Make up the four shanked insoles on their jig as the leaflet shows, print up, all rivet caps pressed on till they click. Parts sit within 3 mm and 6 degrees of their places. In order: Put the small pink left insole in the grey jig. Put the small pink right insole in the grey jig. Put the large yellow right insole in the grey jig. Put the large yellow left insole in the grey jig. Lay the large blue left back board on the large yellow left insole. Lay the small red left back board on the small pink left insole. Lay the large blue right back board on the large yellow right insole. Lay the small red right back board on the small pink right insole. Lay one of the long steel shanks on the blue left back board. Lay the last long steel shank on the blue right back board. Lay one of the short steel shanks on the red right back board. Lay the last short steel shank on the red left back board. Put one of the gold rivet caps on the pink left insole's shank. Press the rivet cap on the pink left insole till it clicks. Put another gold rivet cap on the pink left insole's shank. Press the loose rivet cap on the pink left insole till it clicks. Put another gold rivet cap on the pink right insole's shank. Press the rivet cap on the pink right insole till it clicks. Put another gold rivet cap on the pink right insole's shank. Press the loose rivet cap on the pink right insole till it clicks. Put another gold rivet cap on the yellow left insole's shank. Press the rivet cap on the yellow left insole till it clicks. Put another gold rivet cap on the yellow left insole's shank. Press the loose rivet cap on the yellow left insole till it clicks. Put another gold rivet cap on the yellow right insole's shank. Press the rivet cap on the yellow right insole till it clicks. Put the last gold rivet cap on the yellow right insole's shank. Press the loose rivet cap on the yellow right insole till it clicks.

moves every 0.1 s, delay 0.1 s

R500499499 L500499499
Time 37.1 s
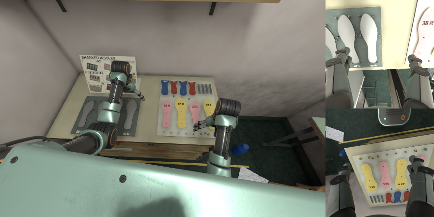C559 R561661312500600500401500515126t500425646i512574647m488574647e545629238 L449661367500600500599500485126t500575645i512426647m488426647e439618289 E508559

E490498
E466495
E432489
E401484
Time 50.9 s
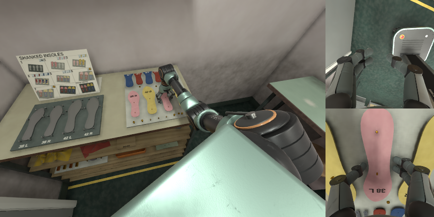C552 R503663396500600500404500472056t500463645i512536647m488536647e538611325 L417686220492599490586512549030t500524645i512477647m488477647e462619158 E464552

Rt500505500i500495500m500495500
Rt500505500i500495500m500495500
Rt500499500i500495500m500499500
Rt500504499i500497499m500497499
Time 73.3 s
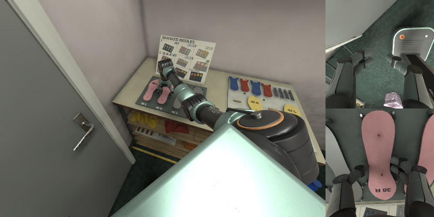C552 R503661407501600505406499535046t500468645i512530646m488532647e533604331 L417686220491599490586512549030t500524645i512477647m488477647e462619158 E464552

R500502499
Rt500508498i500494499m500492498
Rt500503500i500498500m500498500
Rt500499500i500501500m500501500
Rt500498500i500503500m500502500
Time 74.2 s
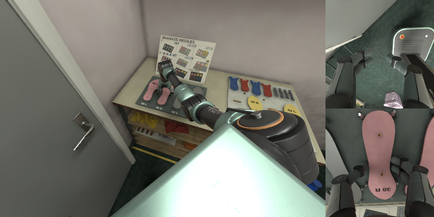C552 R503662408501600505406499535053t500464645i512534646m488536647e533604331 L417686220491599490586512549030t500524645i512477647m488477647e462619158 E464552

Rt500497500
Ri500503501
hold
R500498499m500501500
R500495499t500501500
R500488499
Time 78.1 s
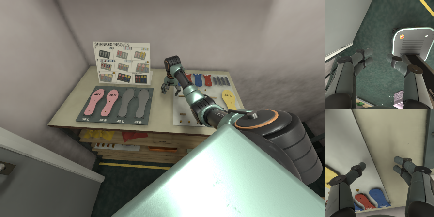C552 R517654402501600504404500529064t500458646i512540647m488540647e552609327 L417686220491599490586512549030t500524645i512477647m488477647e462619158 E464552

R554499479498494500500
R553499480498494501500
R552498480498493501500
R552498479498493500500
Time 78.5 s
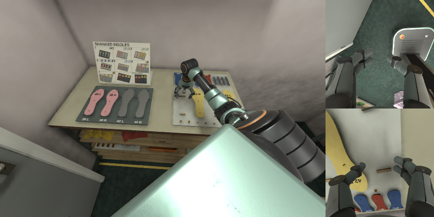C552 R539654393500600502402500520065t500458645i512540647m488540647e579603321 L416686220492599490586512549030t500524645i512477647m488477647e462619158 E464552

R548499480499494500500
R541500483499495500500
R528501488499497500500
R516501493499498500500
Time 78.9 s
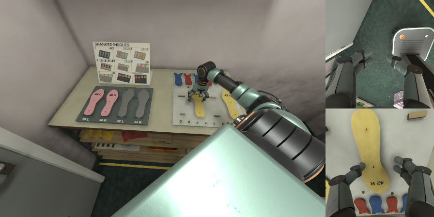C552 R558654386500600501401500512065t500458645i512540647m488540647e598587317 L416686220491599490586512549030t500524645i512477647m488477647e462619158 E464552

R506501497
hold
hold
hold
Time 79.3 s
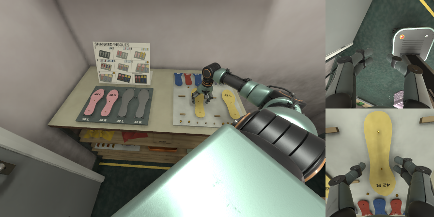C552 R561655385500600500401500511065t500458645i512540647m488540647e600585317 L416686220491599490586512549030t500524645i512477647m488477647e462619158 E464552

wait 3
R500502499
R500505499
R500510499
R500513500
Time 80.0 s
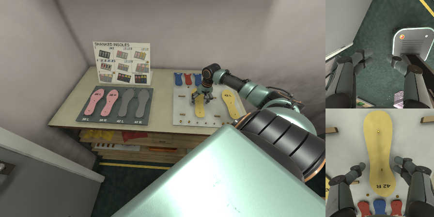C552 R561656385500600500401500511065t500458645i512540647m488540647e599587316 L416686220491599490586512549030t500524645i512477647m488477647e462619158 E464552

R500513499
R500510499
R500505499
R499503499
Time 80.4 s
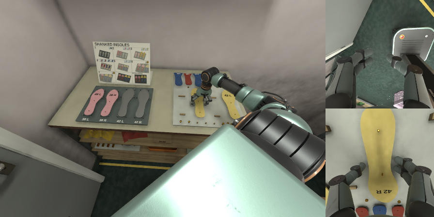C552 R561662385500600500401500511065t500458645i512540647m488540647e597592315 L416686220491599490586512549030t500524645i512477647m488477647e462619158 E464552

hold
R500500499
hold
Rt500505500i500495500m500495500
hold
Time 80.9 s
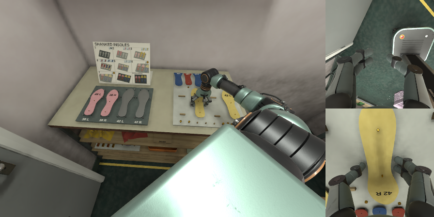C552 R561663385500600500401500511065t500458645i512540647m488540647e597592315 L416686220491599490586512549030t500524645i512477647m488477647e462619158 E464552

Rt500505500i500495500
Rt500505500i500495500m500495500
Rt500505500i500495500m500495500
Rt500499500i500495500m500500499
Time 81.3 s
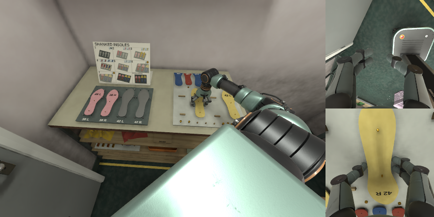C552 R561663385500600500401500511054t500464646i512534647m488536647e597592315 L416686220491599490586512549030t500524645i512477647m488477647e462619158 E464552

Rt500501500i500499500m500498500
Rt500506499i500497499m500495499
Rt500511498i500494499m500492499
Rt500513497i500492498m500491498
Rt500512498
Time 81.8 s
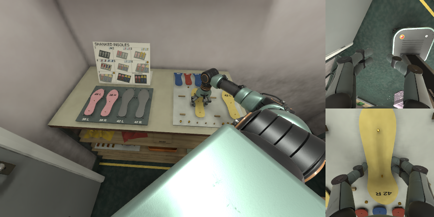C552 R561663385500600500401500511052t500465645i512533647m488535647e597592315 L416686220491599490586512549030t500524645i512477647m488477647e462619158 E464552

R499497499i500491498m500490498
R499494499
R500491499t500512498
R500488499
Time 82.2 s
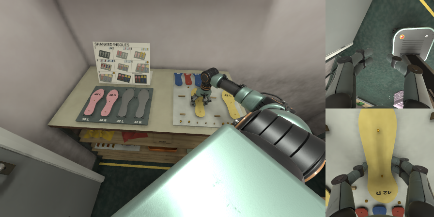C552 R561661385500600500401500511051t500465645i512532646m488535646e597591315 L416686220491599490586512549030t500524645i512477647m488477647e462619158 E464552

R500484499
R500483499
R499487498
R499491498
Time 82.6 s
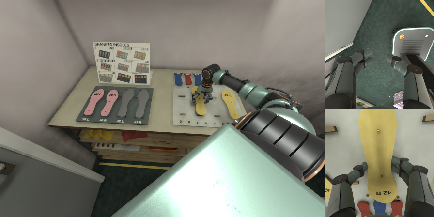C552 R561655385500600500401500511051t500465645i512532646m488535646e600586317 L416686220491599490586512549030t500524645i512477647m488477647e462619158 E464552

hold
hold
hold
R492499499
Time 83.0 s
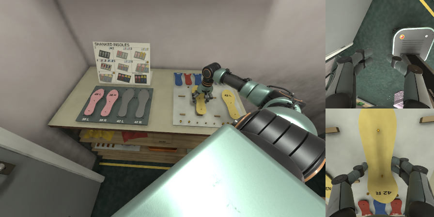C552 R561655385500600500401500511051t500465645i512532646m488535646e600585317 L416686220491599490586512549030t500524645i512477647m488477647e462619158 E464552

R482498499
R468498499
R457499498
R449499498
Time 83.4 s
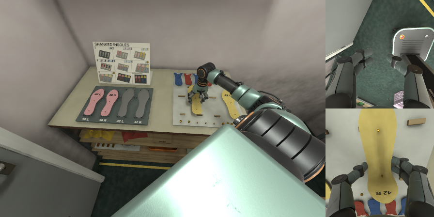C552 R549655385500600500401500511051t500465645i512532646m488535646e590597317 L416685220491599490586512549030t500524645i512477647m488477647e462619158 E464552

R446498498501499500500
R445498498
R445499497
R447499498
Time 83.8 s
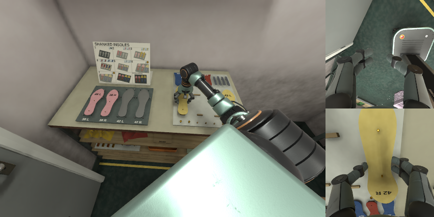C552 R527654385500600501401500510051t500465645i512532646m488535646e569611319 L416686220491599490586512549030t500524645i512477647m488477647e462619158 E464552

R445499498
R446498498501500499500
R446498497
R446498497
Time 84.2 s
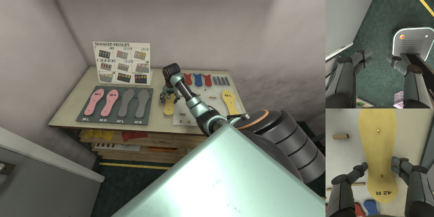C552 R504654384501600501400501510051t500465645i512532646m488535646e544616318 L416686220491599490586512549030t500524645i512477647m488477647e462619158 E464552

R446499498
R447499498
R446499498
R447499498501500500500
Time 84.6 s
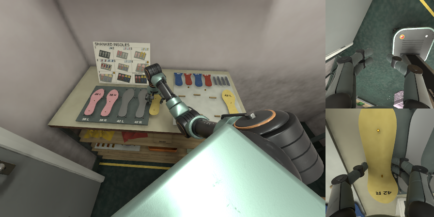C552 R481654384501600501400501510051t500465645i512532646m488535646e523613318 L417686220491599490586512549030t500524645i512477647m488477647e463619158 E464552

R450500498
R461503498
R473506498
R487507499
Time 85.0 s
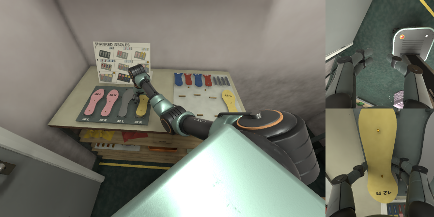C552 R464656383502600501400501510051t500465645i512532646m488535646e510607318 L417686220492599490586512549030t500524645i512477647m488477647e463619158 E464552

R496506499
hold
R501500499
hold
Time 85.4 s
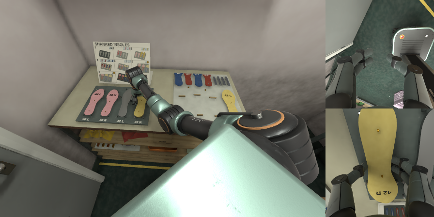C552 R463658383501600502400501510051t500465645i512532646m488535646e509606318 L417686220492599490586512549030t500524645i512477647m488477647e463619158 E464552

hold
hold
hold
hold
R502499500
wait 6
R500500500501500500500
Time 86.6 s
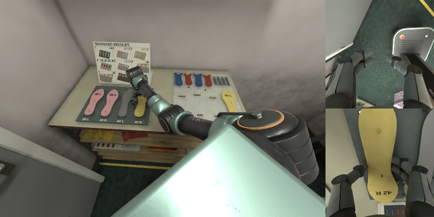C552 R463658384501600502400501510051t500465645i512532646m488535646e509607318 L417686220492599490586512549030t500524645i512477647m488477647e463619158 E464552

R500502500501500501500
R501506499
R502507500
R501506500501500500500
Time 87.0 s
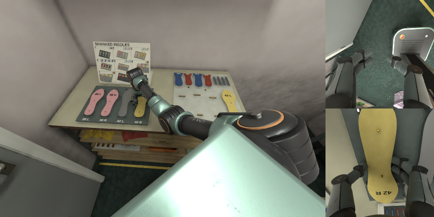C552 R463660384500600502400500510051t500465645i512532646m488535646e509607318 L417686220492599490586512549030t500524645i512477647m488477647e463619158 E464552

R500503500
R500502499
Rt500509498i500494499m500493499
Rt500503500i500498500m500498500
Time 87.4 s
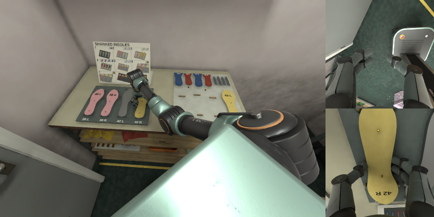C552 R463662384500600503400500510052t500465645i512532646m488535646e509607318 L417686220492599490586512549030t500524645i512477647m488477647e463619158 E464552

Rt500499500i500501500m500501500
Rt500498500i500502500m500502500
Rt500497500i500504500m500503500
Rt500497500m500503500
R501499499i500503500
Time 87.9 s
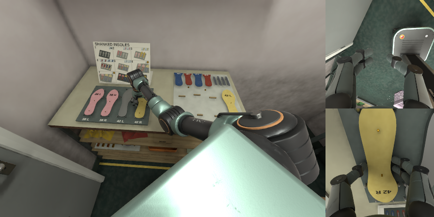C552 R463662384500600503400500510059t500461646i512536646m488538646e509607318 L417686220492599490586512549030t500524645i512477647m488477647e463619158 E464552

Ri500503500m500501500
Ri500502500
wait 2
R501497499
R501494499
R501488499i500501500
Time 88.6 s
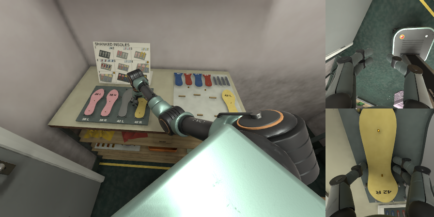C552 R463661384500600503400500510061t500460646i512537646m488539646e509608317 L417686220492599490586512549030t500524645i512477647m488477647e463619158 E464552

R500483499
R500482500
R501485499
R501491499
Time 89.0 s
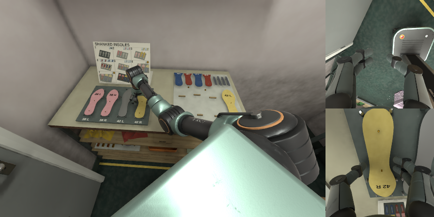C552 R463655384500600503400500510061t500460646i512538646m488539646e509607318 L417686220492599490586512549030t500524645i512477647m488477647e463619158 E464552

R501496499
hold
hold
B499498499
B494492498
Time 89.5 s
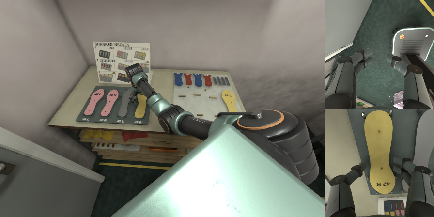C552 R463654384500600503400500510061t500460646i512538646m488539646e509607318 L417686220492599490586512549030t500524645i512477647m488477647e463619158 E464552

B488484496
B481474493
B475466491
B470460490
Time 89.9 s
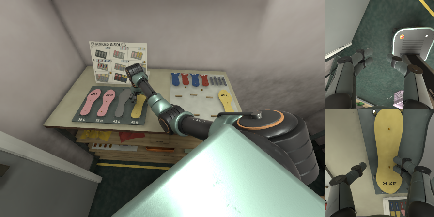C552 R464653384501600503400500510061t500460646i512538646m488539646e514607318 L418686220492599491586512549030t500524645i512477647m488477647e467619158 E464552

B465454488
B462449486
B461447486
B459444485
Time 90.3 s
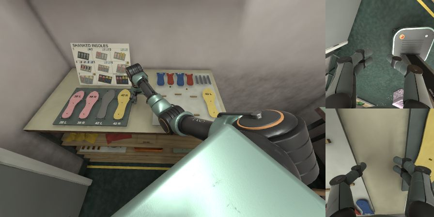C552 R463654384501600503400500510061t500460646i512538646m488539646e514607318 L417686220492599491586512549030t500524645i512477647m488477647e466619158 E464552

B458445485
B459445485
B461447486
B465453487
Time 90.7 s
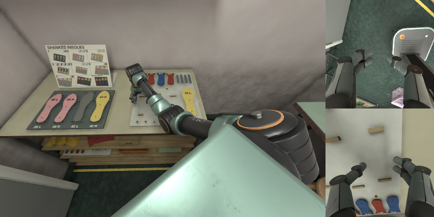C552 R463653384500600503400500510061t500460646i512538646m488539646e512607318 L416685220491599490586512549030t500524645i512477647m488477647e465619158 E464552

B467457488
B474465491
B480473493
B485480494
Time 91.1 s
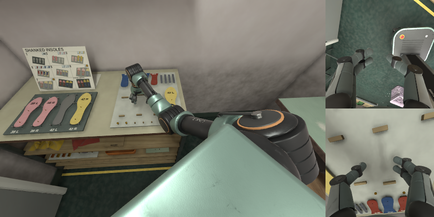C552 R462654384500600503400500510061t500460646i512538646m488539646e509607318 L416685220491599490586513549030t500524645i512477647m488477647e462619158 E464552

B492489497
hold
hold
hold
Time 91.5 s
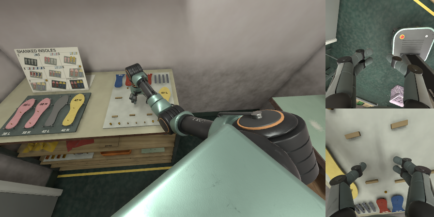C552 R462654384500600503400500510061t500460646i512538646m488539646e508607318 L416685220491599490586512549030t500524645i512477647m488477647e462619158 E464552

hold
hold
hold
hold
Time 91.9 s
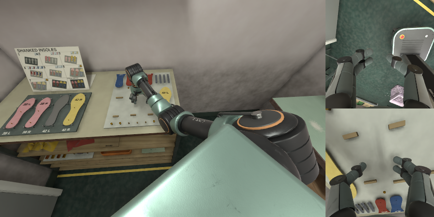C552 R463653384500600503400500510061t500460646i512538646m488539646e509607318 L417686220492599490586512549030t500524645i512477647m488477647e463619158 E464552

hold
hold
hold
R509499500500499500500t500498500i500502500m500502500
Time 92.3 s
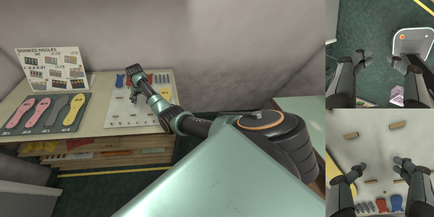C552 R463654384500600503400500510061t500460646i512538646m488539646e509607318 L417686220492599490586512549030t500524645i512477647m488477647e463619158 E464552

R519499502500497500500
R534499504499495500500
R546498506499493500500
R553499507499492500500
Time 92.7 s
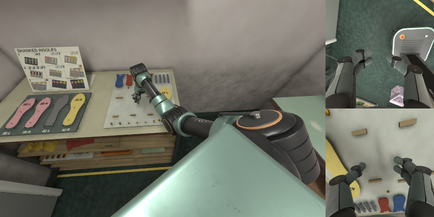C552 R473653385500600503400500505064t500459646i512540646m488540646e518611319 L417686220492599491586512549030t500524645i512477647m488477647e463619158 E464552

R556499508498492500500
R553500507498493500500
R548501506499493500500
R535502504499494500500
